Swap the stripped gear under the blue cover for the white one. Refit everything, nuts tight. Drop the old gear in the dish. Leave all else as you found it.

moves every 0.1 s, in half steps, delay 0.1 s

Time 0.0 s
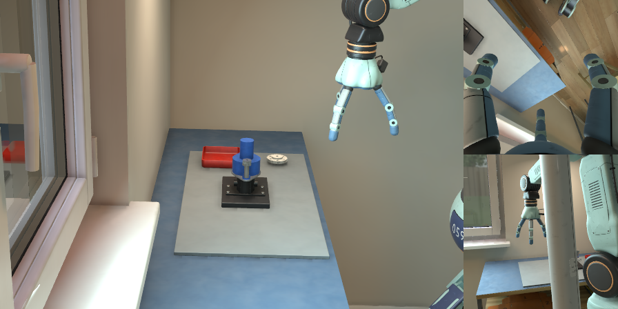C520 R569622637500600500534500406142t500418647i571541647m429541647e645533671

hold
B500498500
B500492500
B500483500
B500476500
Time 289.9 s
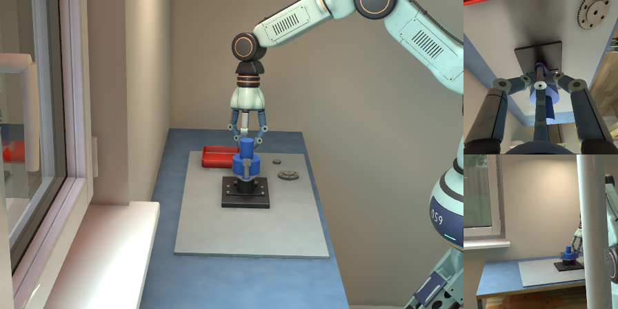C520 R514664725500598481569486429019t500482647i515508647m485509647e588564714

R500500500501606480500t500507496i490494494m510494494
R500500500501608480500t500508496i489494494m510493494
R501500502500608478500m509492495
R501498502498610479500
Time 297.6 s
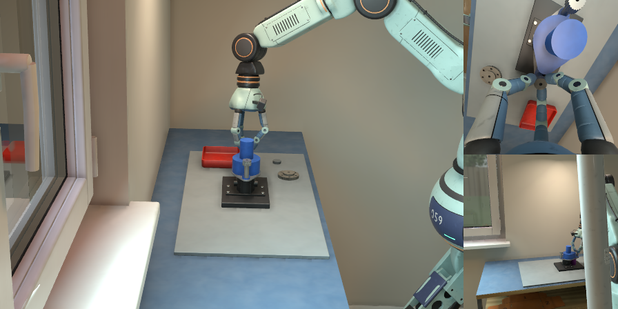C520 R514664726499598481403504525016t500483647i514508646m488509645e588564714

R502500499498610479500
R503500498498608479500
R503500498497610478500
R502500499498610479500t500510495i491495495m505491497
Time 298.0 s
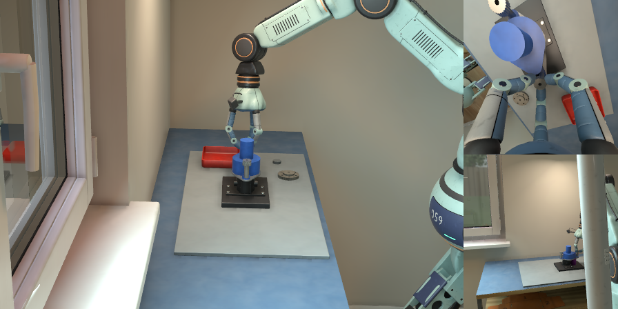C520 R514664726500598481462517591016t500483647i513508645m488508645e588564714

R502500499500610478500
R502500496500610478500
R501500497498610479500
R501500497498610479500i493495497
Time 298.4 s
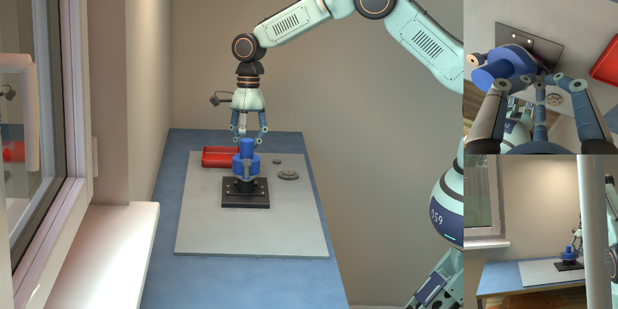C520 R514664726500598481542517589016t500483647i513508645m486507646e588564714

R501500497500612478500
R501500497500610478500
R501500497498610479500
R501500497498610479500
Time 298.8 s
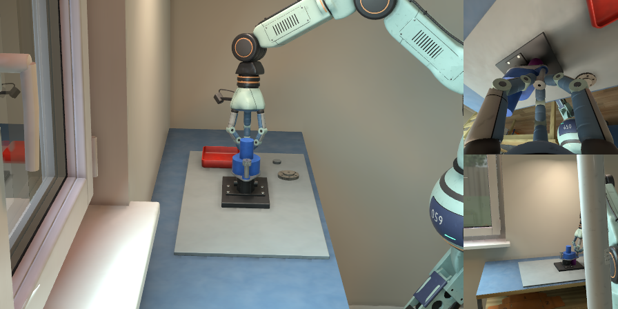C520 R514664726500598481592507538016t500483647i513508645m486507646e588564714

R499500498500602481500
R499500498499562488500
R499500498499524496500
Ri494494497m508491495
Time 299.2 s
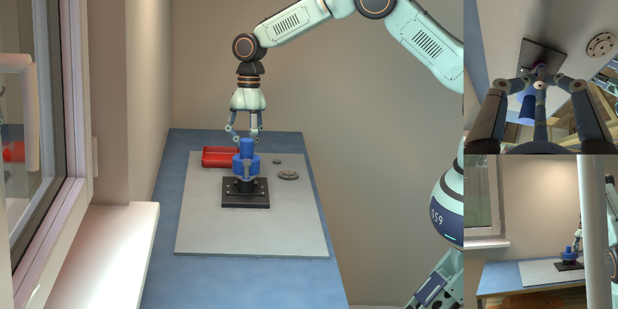C520 R514664726500598481598496480016t500483646i513508645m486508647e588564714

hold
Rt500507497i496495498m506493496
Rt500502499i498498499m502498499
R500500500498490501500t500499500i501501500m499501500
R500500500499450510500t500497500i503502500m497501500
R499502498499408517500t500496500i504502500m496502500
